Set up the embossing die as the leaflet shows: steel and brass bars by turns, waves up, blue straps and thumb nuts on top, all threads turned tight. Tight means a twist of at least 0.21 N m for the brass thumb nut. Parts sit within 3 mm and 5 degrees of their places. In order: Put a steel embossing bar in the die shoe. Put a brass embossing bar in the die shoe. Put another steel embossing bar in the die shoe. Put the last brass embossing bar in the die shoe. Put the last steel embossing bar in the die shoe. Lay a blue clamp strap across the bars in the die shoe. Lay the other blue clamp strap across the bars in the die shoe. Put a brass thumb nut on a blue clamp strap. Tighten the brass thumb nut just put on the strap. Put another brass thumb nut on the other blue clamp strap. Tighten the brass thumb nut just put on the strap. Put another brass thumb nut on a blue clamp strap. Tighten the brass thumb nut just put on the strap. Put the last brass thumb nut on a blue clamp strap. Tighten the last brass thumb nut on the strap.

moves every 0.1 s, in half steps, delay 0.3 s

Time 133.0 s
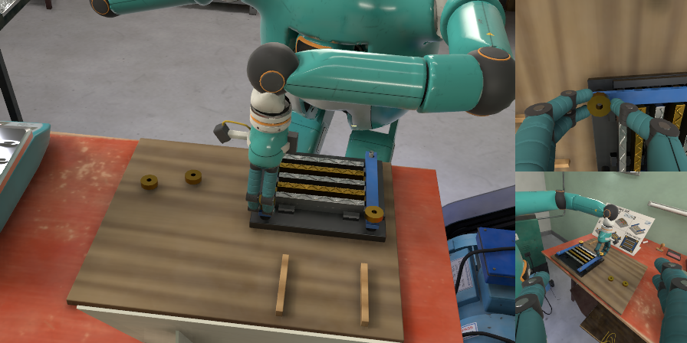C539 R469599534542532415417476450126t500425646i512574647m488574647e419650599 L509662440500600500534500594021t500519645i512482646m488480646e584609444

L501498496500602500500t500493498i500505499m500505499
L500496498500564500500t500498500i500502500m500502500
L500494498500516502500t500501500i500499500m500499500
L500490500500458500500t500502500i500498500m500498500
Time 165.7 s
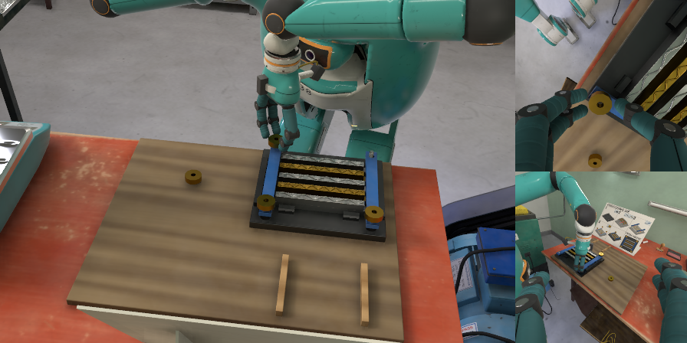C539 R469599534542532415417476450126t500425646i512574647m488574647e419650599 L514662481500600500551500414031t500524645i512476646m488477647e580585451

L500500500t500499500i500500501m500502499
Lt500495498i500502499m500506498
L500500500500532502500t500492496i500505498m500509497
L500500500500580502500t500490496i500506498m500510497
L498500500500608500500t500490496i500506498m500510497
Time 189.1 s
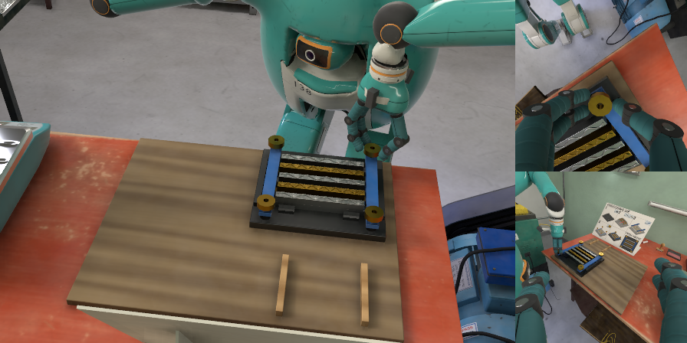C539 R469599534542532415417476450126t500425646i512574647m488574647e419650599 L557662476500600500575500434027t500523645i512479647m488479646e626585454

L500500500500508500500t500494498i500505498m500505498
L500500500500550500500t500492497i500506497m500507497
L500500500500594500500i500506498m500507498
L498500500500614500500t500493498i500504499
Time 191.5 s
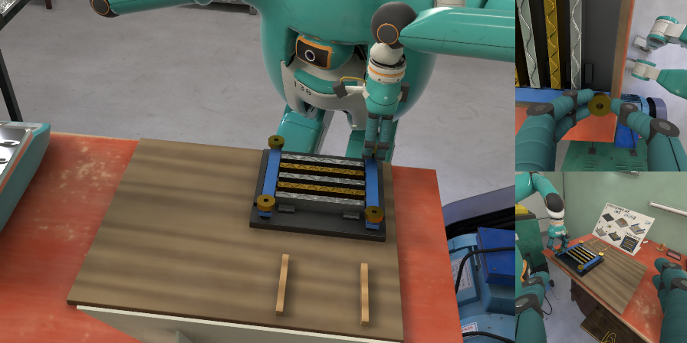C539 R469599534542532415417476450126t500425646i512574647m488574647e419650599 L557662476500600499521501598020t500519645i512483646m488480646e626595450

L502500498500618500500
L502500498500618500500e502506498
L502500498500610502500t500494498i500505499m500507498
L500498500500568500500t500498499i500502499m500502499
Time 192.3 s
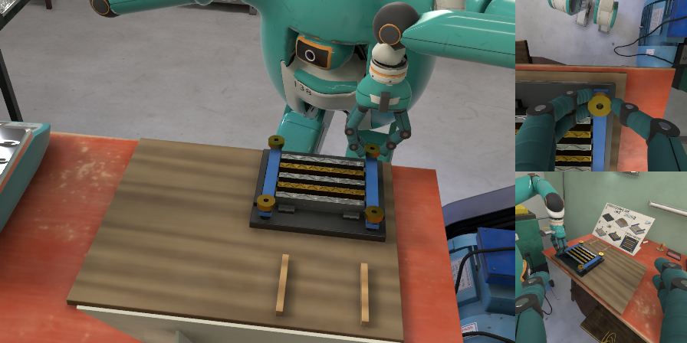C539 R469599534542532415417476450126t500425646i512574647m488574647e419650599 L557662476500600500599500485022t500520645i512483646m488480646e627599449

L500498502500390498500t500505500i500493500e498488502
L500500502500390500500
L500500502500390500500i500496500
L498500500500392500500m500499500e497490504
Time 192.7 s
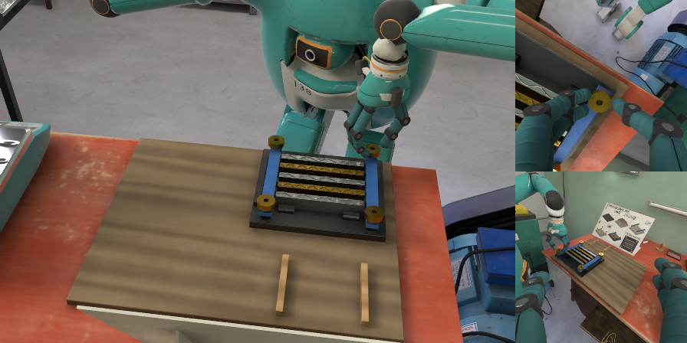C539 R469599534542532415417476450126t500425646i512574647m488574647e419650599 L557660476500600500589500546029t500523645i512479646m488476647e627596450

L498500500500392498500
L500500500500390498500e497488504
L498500500498390500500
L498500500498390500500
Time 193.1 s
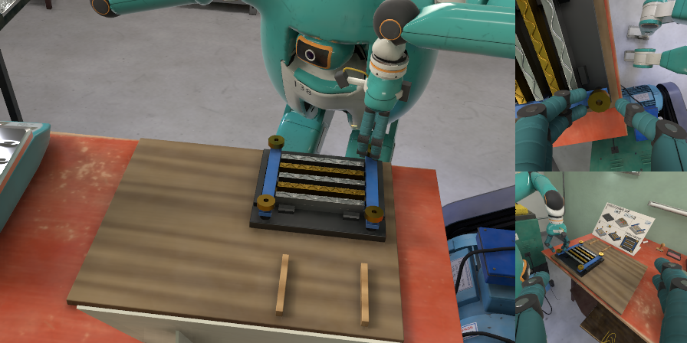C539 R469599534542532415417476450126t500425646i512574647m488574647e419650599 L557660476500600500526500597035t500526645i512474646m488475647e627595451

L498500500500390500500e499488504
L500500500500390500500
L500500500500392498500
L500500500500392498500e500488502
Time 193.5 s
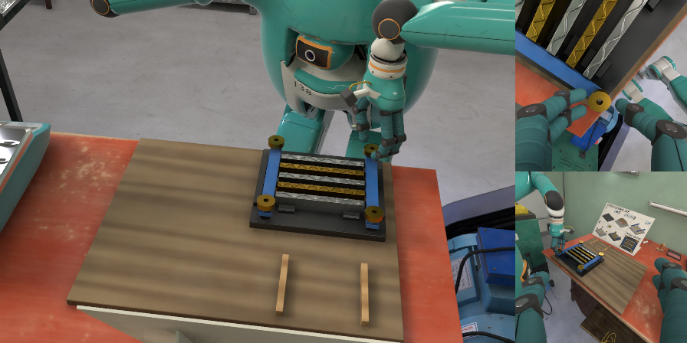C539 R469599534542532415417476450126t500425646i512574647m488574647e419650599 L557660476500600500446500584035t500526645i512474646m488474647e626593451

L498500498500390500500
L500500498500390500500
L500500498500390500500e499488506
L500500498500390498500
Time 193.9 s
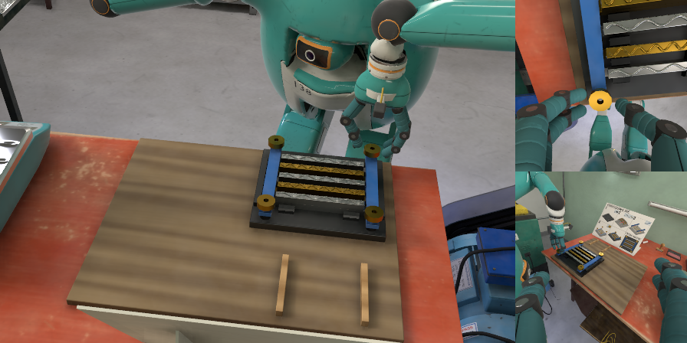C539 R469599534542532415417476450126t500425646i512574647m488574647e419650599 L556660476500600500402500517035t500526645i512474646m488474647e626590452

L500500500500392498500
L502500500500390498500e499490504
L502500500498390500500
L500500500498390500500
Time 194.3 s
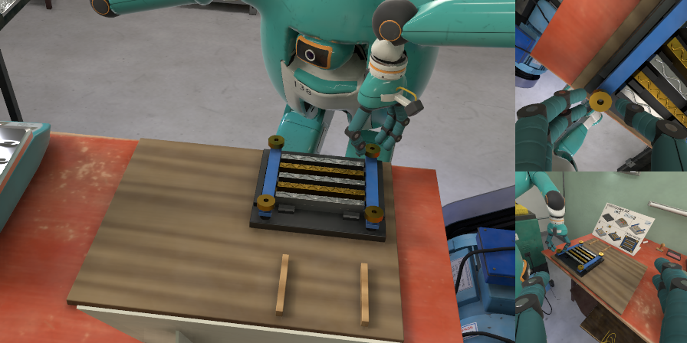C539 R469599534542532415417476450126t500425646i512574647m488574647e419650599 L557660476500600500421500439035t500526645i512474646m488474647e626588453

L500500500500390500500e499488506
L502502498500390498500
L502506500500392498500t500497500i500504500m500504500
L502508500500392500500t500496500m500505500e497494504
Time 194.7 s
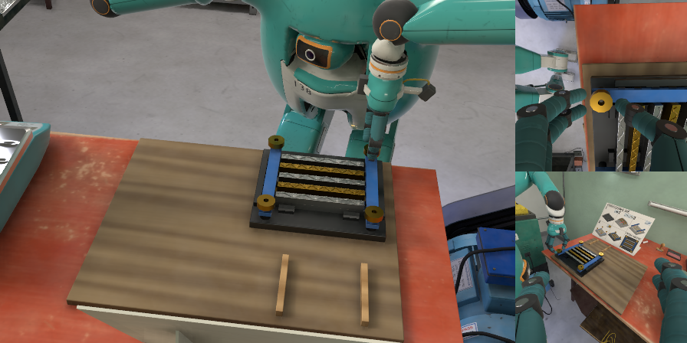C539 R469599534542532415417476450126t500425646i512574647m488574647e419650599 L557660476500600500492500400035t500526645i512474646m488474647e626586453

L502508500500398500500i500504500m500505500e499490504
L500504500500436500500t500496500i500504500m500505500
L500502500500478500500t500496500i500504500m500505500
L500500500500496500500i500504500
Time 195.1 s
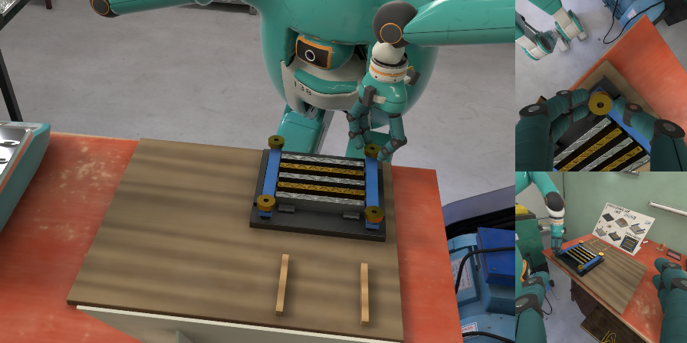C539 R469599534542532415417476450126t500425646i512574647m488574647e419650599 L557662476500600500567500426029t500523645i512477646m488478647e626584454

Li500501499m500502499
Lt500496498i500503499m500504498
L500500500500508500500i500502499
L500500500500546500500t500494498i500504499m500506498
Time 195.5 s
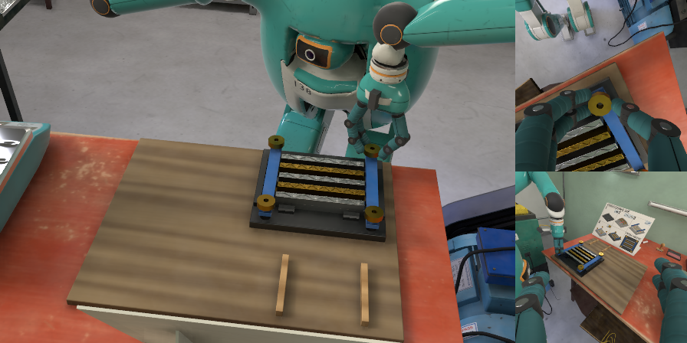C539 R469599534542532415417476450126t500425646i512574647m488574647e419650599 L557662476500600500580500440023t500521645i512480647m488481647e626584454

L500500500500588500500t500493498i500505499
L498500500500606500500m500506498e501506496
L498500500500608500500t500493498m500507498
L498500502500610502500
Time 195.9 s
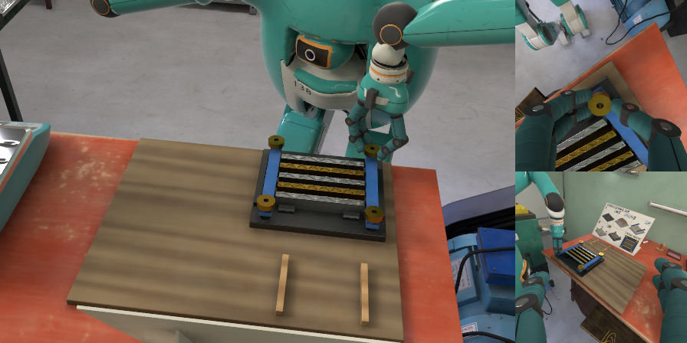C539 R469599534542532415417476450126t500425646i512574647m488574647e419650599 L557662476500600500563500422021t500520645i512481646m488482646e626584454

L498500502502610502500t500491497i500505498m500507498e500508498
L500500502502610500500t500490497m500507498
L498500502500610500500
L498500502500610502500i500505499e498506498
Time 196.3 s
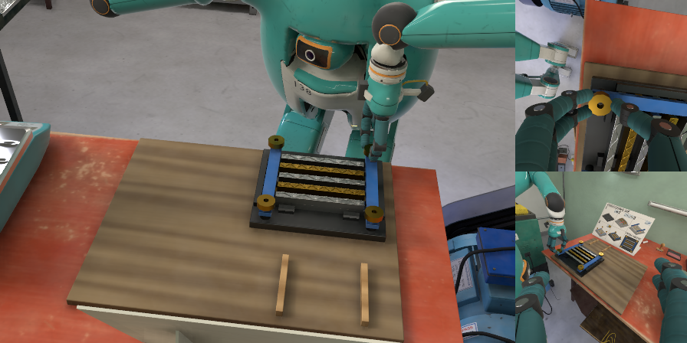C539 R469599534542532415417476450126t500425646i512574647m488574647e419650599 L557662476500600500486500401020t500520645i512482646m488482646e626587453

L499500504500610502500
L499500504500608500500
L499500504500610500500e499510496
L501500504502610500500
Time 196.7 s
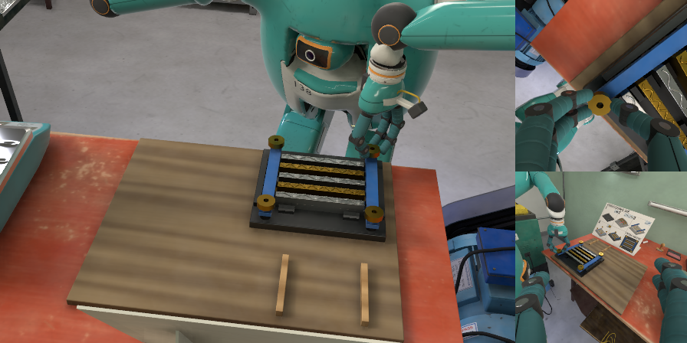C539 R469599534542532415417476450126t500425646i512574647m488574647e419650599 L556662476500600500417500444020t500519645i512482646m488482646e626588452

L501500504502610500500e500506498
L501500504500610500500
L501500504500610502500
L502502502502610500500e502506498
